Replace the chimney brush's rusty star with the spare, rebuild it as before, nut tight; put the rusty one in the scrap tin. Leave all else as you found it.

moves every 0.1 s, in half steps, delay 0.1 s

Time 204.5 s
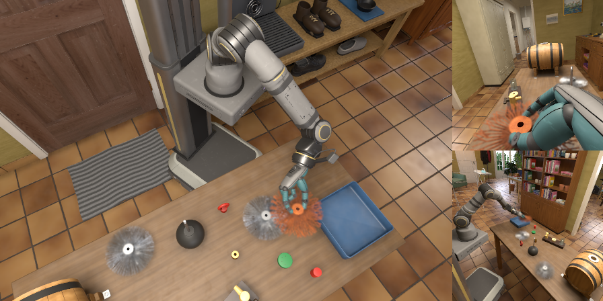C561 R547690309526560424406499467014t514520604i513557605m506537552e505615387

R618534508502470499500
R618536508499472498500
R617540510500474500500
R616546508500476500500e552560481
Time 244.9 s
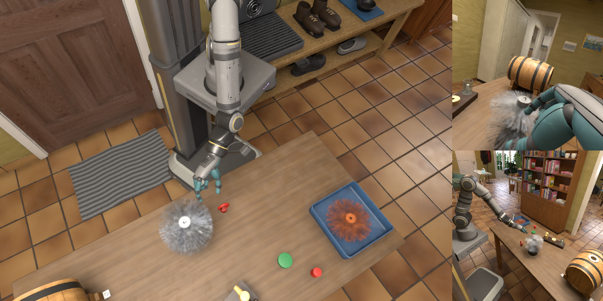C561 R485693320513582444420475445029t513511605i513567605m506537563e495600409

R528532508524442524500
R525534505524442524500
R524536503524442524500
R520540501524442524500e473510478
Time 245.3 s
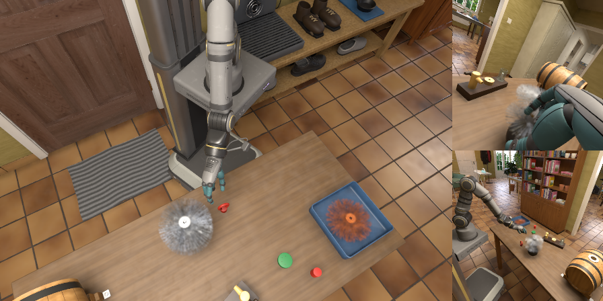C561 R490699322517591462450475417029t513511605i513567605m506537563e494600409

R518542500524442524500
R516548500524442524500
R514550498524442524500
R511556498522442523500
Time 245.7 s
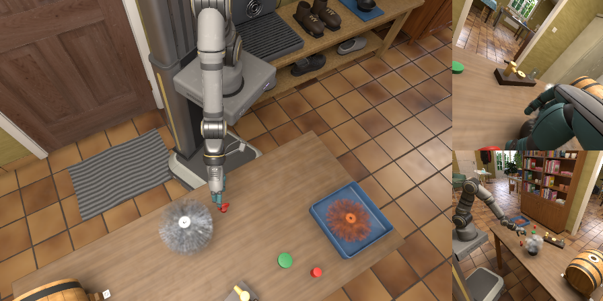C561 R493708323512598482487484402029t513511605i513567605m506537563e489603404

R509560498522444523500
R507556499519454518500
R506546498515466514500
R504528499507480508500
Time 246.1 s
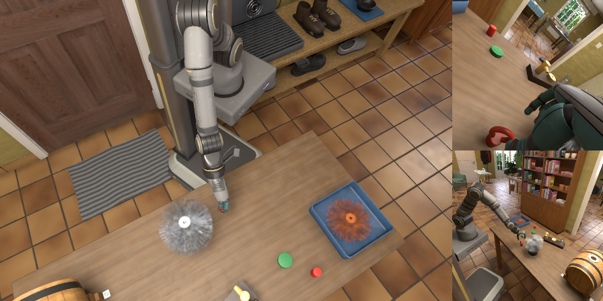C561 R494718324502600498520497402029t513511605i513567605m506537563e481609397

hold
hold
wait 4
R503500500
hold
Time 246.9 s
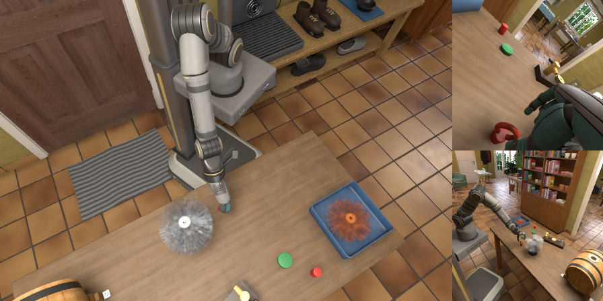C561 R494721324500600499526499404029t513511605i513567605m506537563e478611395

hold
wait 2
Rt500498500i500504501m499500503
Rt500492501i501511501m499504519
Rt500484500i504517500m498524537
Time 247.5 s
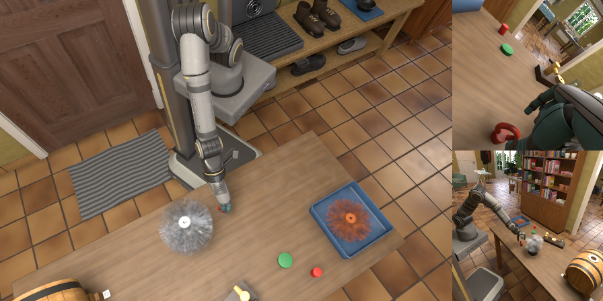C561 R494721324500600499526499404031t513510605i513570606m505536565e478611395

Rt500482498i505517498m498544537
Rm498544523
Rt500493498m501532506
Rm501516500
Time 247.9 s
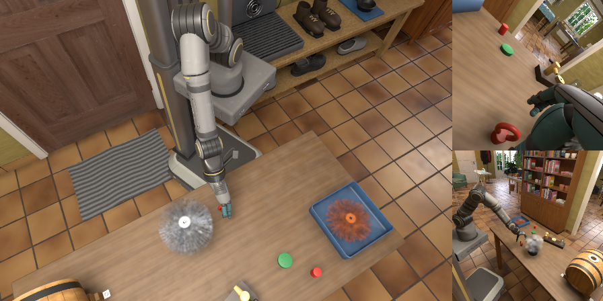C561 R494721324500600499526499404079t513492604i518588605m503579606e478611395

hold
hold
R500514500503500500500t500507501i500497501m500497500
R500530500t500513501i500492501m500491500
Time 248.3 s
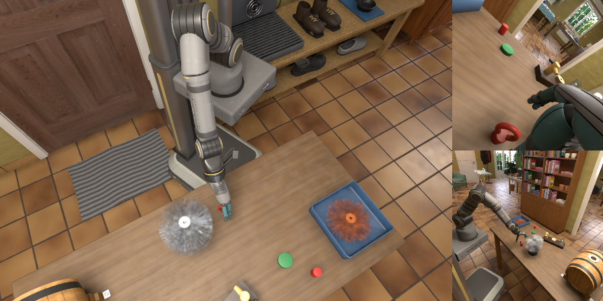C561 R494721324500600499526499404081t513490603i518589604m504589605e478611395

R502550499t500516501i500488501m500488500
R502558499t500513500i500488500m500489500
R502558499t500512500i500490500m500488500
R501548502t500507500i500489500m500488500
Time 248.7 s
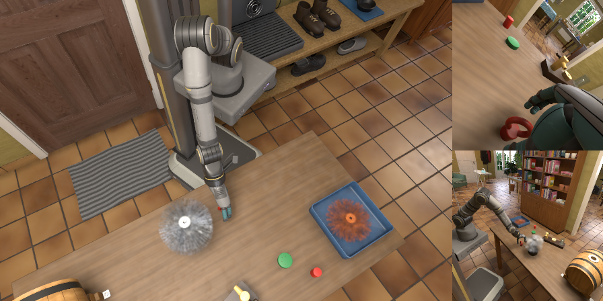C561 R495730324500600501526501404056t513507604i518575606m504576605e479615389

R501530502t500508500i500489500m500488500
Rt500506500i500499500m500501500
Rt500501500i500499500m500498500
Rt500499500i500498500
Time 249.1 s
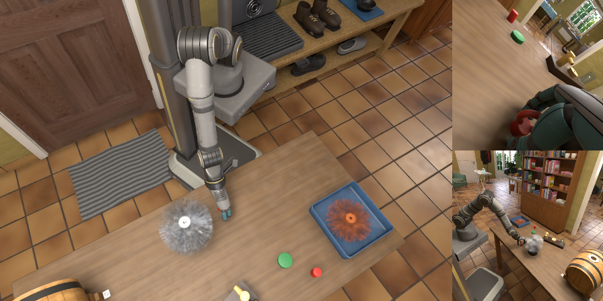C561 R495735324500600501526501404039t513515604i518567606m504567606e481619385

Rt500504499i500493499m500495499
Rt500502500i500497500m500497500
Rt500504500i500494500m500495500
Rt500503500m500495500
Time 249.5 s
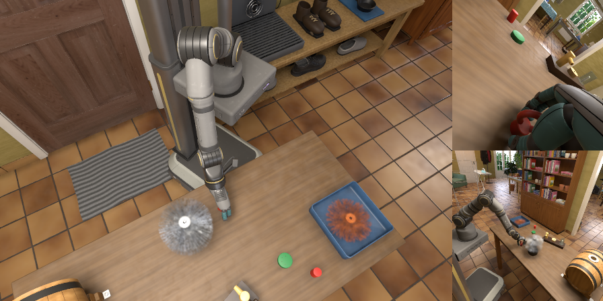C561 R495735324500600501526501404033t513517604i518562605m504563605e481619385

Rt500504500i500494500m500495500
Rt500504500i500494500m500495500
Ri500494500m500495500
Rt500504500i500494500m500495500
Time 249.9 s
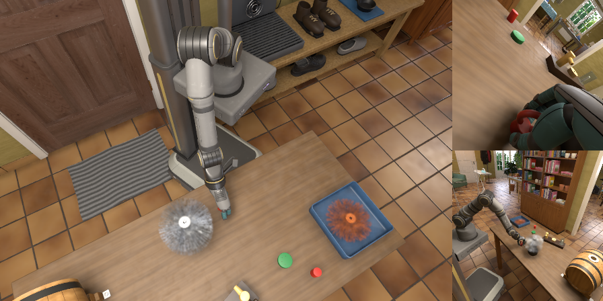C561 R495735324500600501526501404022t513521604i518555606m504557605e481619385

Rt500501500i500499500m500495500
Rt500499500m500495500
Rt500503499i500495498m500499499
Rt500510498i500492498m500499499
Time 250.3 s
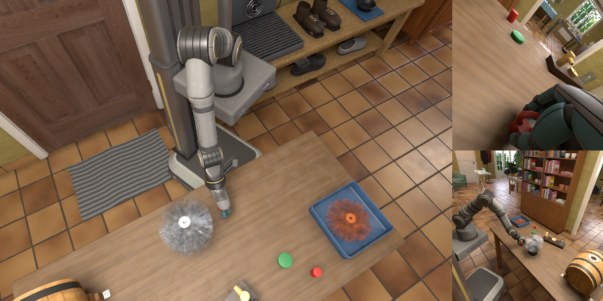C561 R495735324500600501526501404020t513520605i518553606m504552606e481619385

Rt501512498i499492498m500499499
Rm500498499
Ri499493498m500497499
Rm500496498
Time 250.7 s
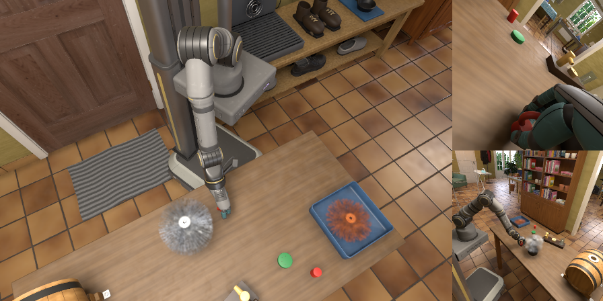C561 R495735324500600501526501404016t513523604i517551605m504553605e481619385

hold
hold
R500476500500502500500
R499452498500506500500
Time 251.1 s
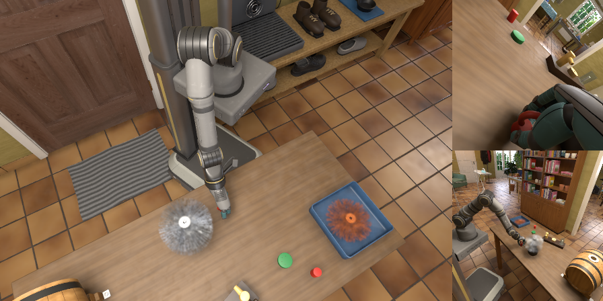C561 R495735324500600501526501404016t513523605i517551605m503553605e481619385

R496420495500516500500
R493400492500526500500
R490386488500532500500t500510497i500493498m500497499
R483380483498536501500t500512496i500492497m500496499
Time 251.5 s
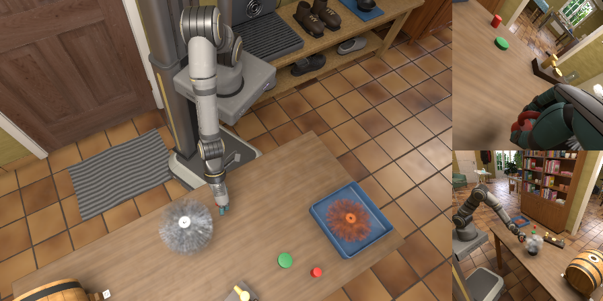C561 R494720323500600500515500401016t513523605i518550605m503553605e483611393

R475380477498534501500t500513496
R469380471498528501500i499492497
R461386465498518501500
R453390461m501495498
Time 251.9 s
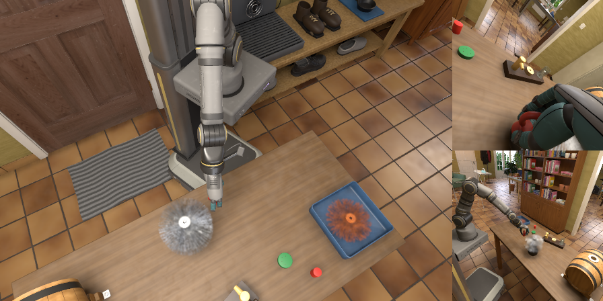C561 R489698319499600499495499400015t512524604i518550605m503553605e488603405

R447398454500498503500
R440406449498490504500
R436430444498484504500
R436458444497480503500
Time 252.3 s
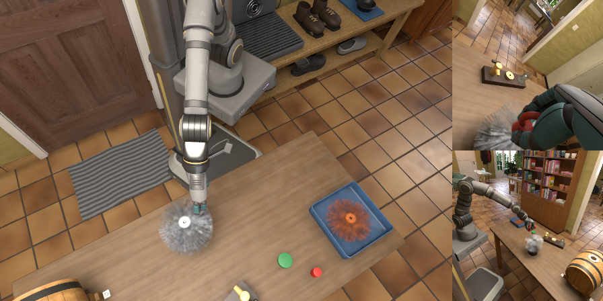C561 R479680310498600499497499400015t512524604i518550605m504553605e484602409

R447498454498480501500
R461534465498484501500
R479556479498488501500
R491558489498492501500
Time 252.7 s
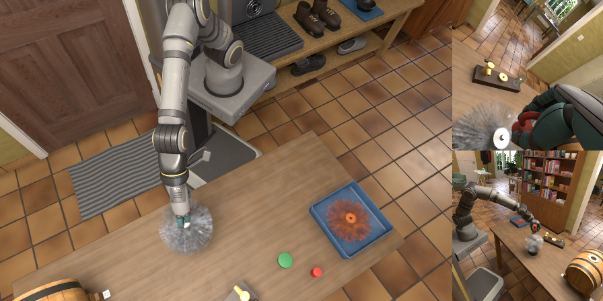C561 R469681302497600498508498400015t512524604i518550605m504553605e475607403

R499538498t502512497m500495498
R503518500
R503504500
hold
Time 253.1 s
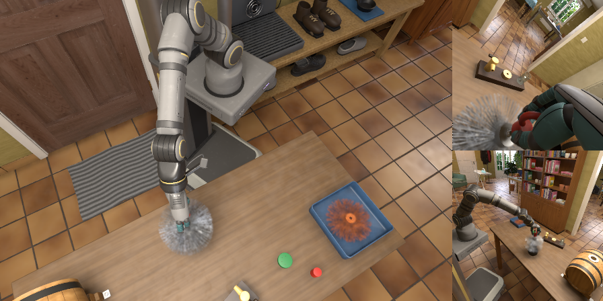C561 R469687302497600497511498401015t512524604i518550605m504553605e472610400

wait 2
R501504502
R503508503500500497500
R501512502
R501512502
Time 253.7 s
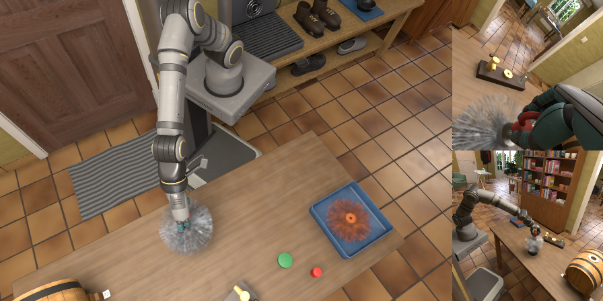C561 R469689302498600497511498401015t513524604i518550605m504553605e472610400

R500512500
R500510500
R500508500
hold
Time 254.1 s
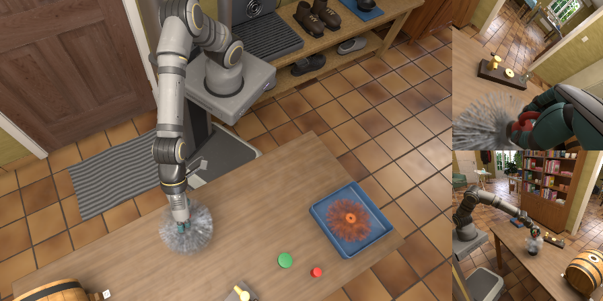C561 R469691302498600497511498401015t513524604i518550605m504553605e471611399

R503502500
hold
hold
R500500500502506499500
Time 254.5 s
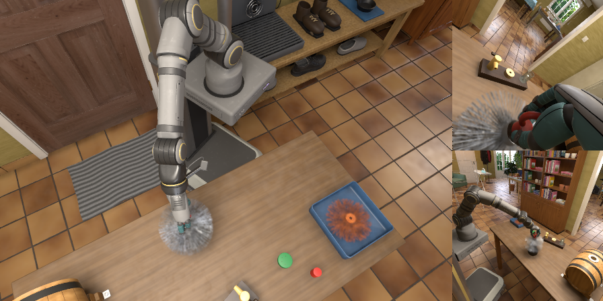C561 R469691302498600497511497401015t513524604i517550605m504553605e471611399

R502502499502530499500
R502502499501558502500
R502500499501576502500
R500500497500582500500
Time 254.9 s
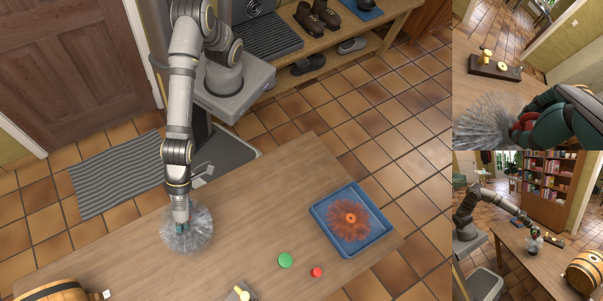C561 R469692302498600499489498401015t512524604i518550605m504554605e478609398

R499498498500584500500
R497498497498584501500
R497498497500584503500
R499498498500580503500
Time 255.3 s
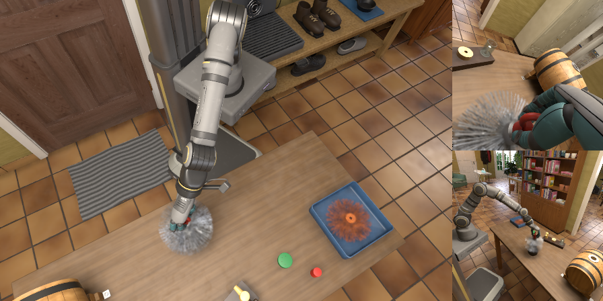C561 R469692301498600500441499419015t512524604i518550605m504554605e497609393

R500498500500556503500
Rt503512497i500493498m500494498
hold
hold
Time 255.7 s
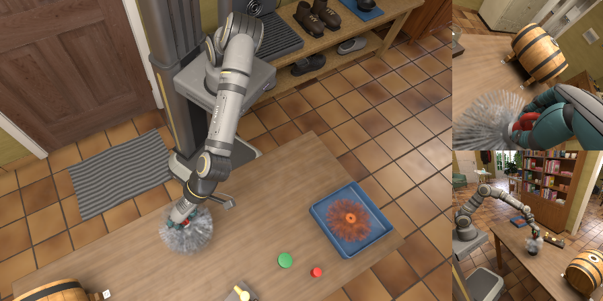C561 R468692301497600500419498441015t513524604i518550605m504554605e506614389

hold
Rt501506499i499496499m500497499
R500500500499500498500t499500500i499500500m500499500
Rt500499500i500501500m500501500
R500498500500500500500t500499500i500502500m500502500
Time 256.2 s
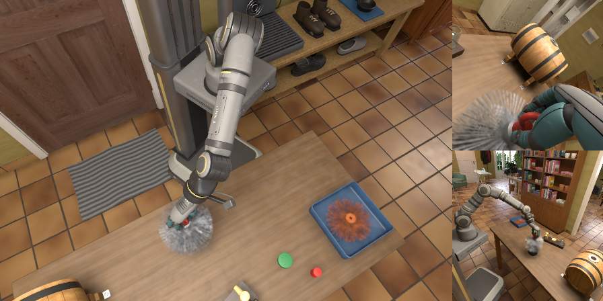C561 R468692301497600500419498441017t513523605i518551606m503554606e506614389

R496494498502500499500t500498500i500502500m500503500
R492490497t500497500i500503500m500503500
R488488495502500496500t500491500i500511500m500508500
R486486496503500495500t500485499i500515500m500512500
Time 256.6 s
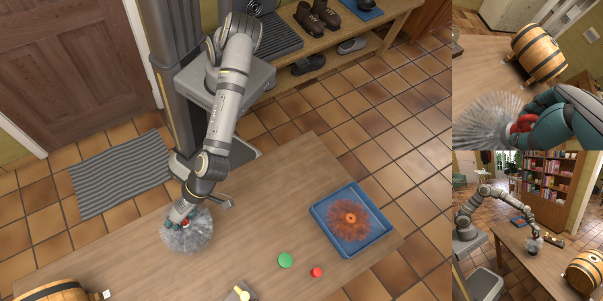C561 R467691301498600500419499441024t513519605i518554606m503558606e505614389

R486486496505500493500t500480499i500518500m500516500
R486486493502500493500t500481499i500518500m500517500
R488488495502500493500t500491500
R491488492t500498500m500506499
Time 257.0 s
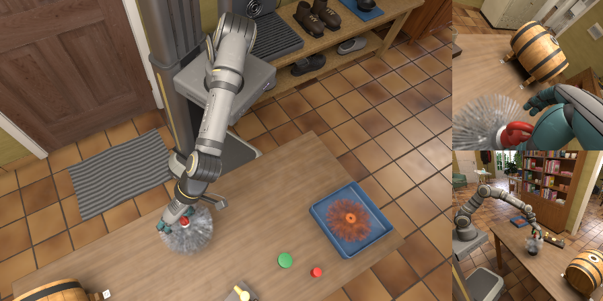C561 R465688300502600502419503441065t513499604i518576606m503576606e502614388

R494492484502494496500
R500496473502488499500
R501500467500484500500
R500500466500484500500
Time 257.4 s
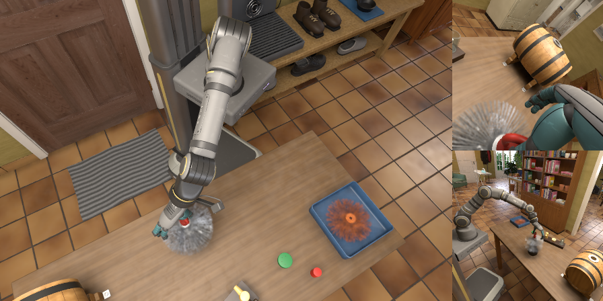C561 R464687297504600504422505438068t513498604i518579606m503580605e499615387

R492500470500484500500
R485498473500484500500
R480500480498484501500t501503501
R477498488498484501500t501504501
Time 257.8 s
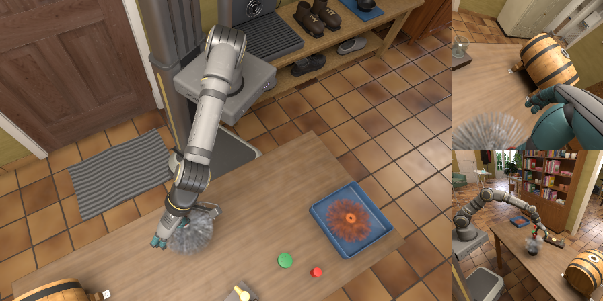C561 R463687291504600504429505430071t513496604i518579606m503580605e496618384

R476500500500484500500t500505501
R477500507500484500500t498506501
R482500516500484500500
R489500520500484500500
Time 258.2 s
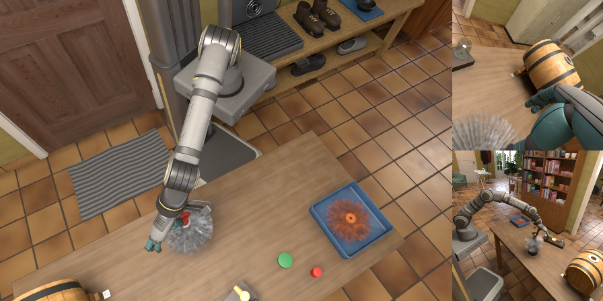C561 R459687291503600504436505423067t516500605i518579606m503580605e493618384

R495502525500484500500t495501499
R507502526500482500500t495499499
R515502527500482500500t496497499
R524500522500484500500t497494499
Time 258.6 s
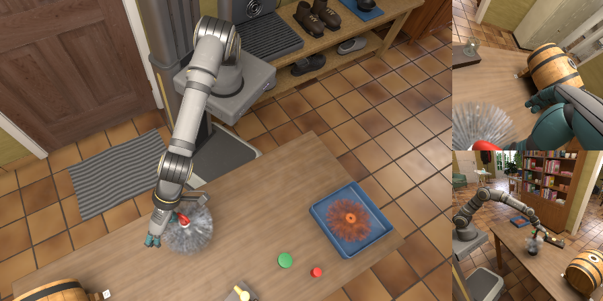C561 R458687295502600504444505417062t512505605i518580606m503580605e490615387

R532500515500484500500t499493499
R535500507500484500500t501493499
R536500498500484500500t503493499
R533500490500484500500t504494500
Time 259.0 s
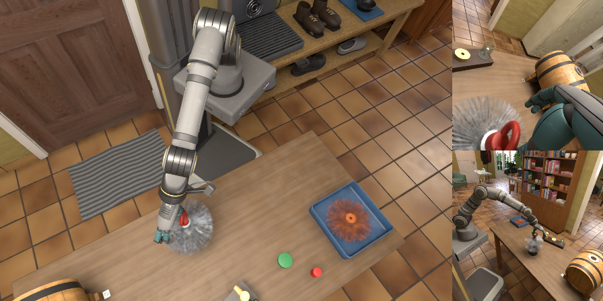C561 R463687297502600504453505412067t508500604i518580606m503580605e490612390

R531500481500484500500t505496500
R524500476500484500500t506498500
R518500471500484500500t506501501
R508500469500484500500t506502501
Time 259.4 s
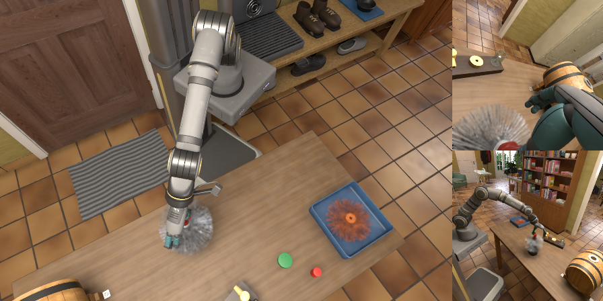C561 R468687294501600505463505407072t511495603i518580606m503580605e490612390

R498500470500486500500t504504501
R491500474500486500500t503506501
R484500482500484500500t501507501
R481500487500484500500t499507501
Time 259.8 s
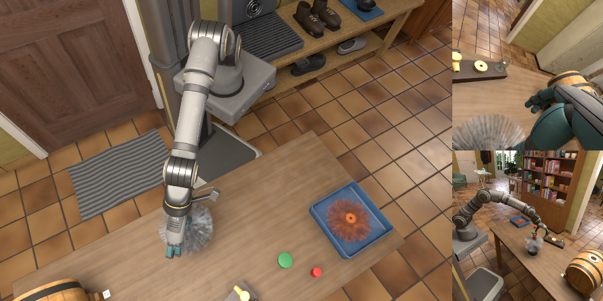C561 R468687289501600505472505404072t517495604i518580606m503580605e487616386

R478500496500484500500t497506501
R477500504500484500500t496505501
R481502514500484500500t495504500
R484502522500484500500t494501500
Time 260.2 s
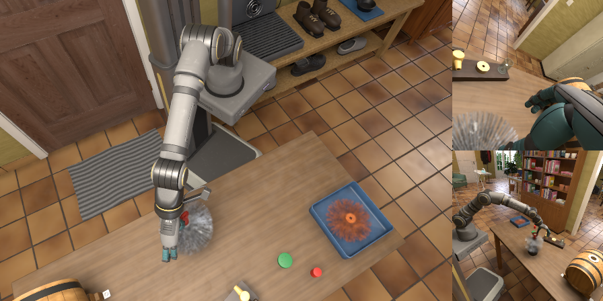C561 R464687288501600505482505402065t518502605i518580606m503580605e482618386

R492502528500482500500t493499499
R501502528500484500500t494496499
R504500520500488500500t496495499
Rt499493499
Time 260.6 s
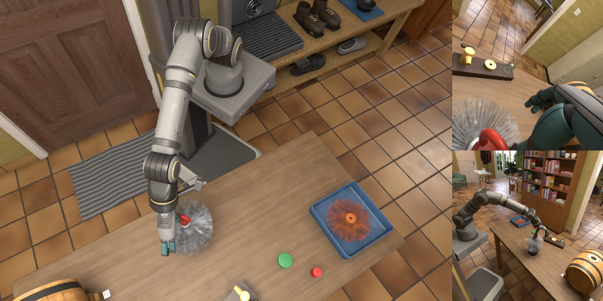C561 R463687292500600505492505400062t510505605i518580606m503580605e479616389

hold
Rt502493500
Rt503494500
Rt504495500
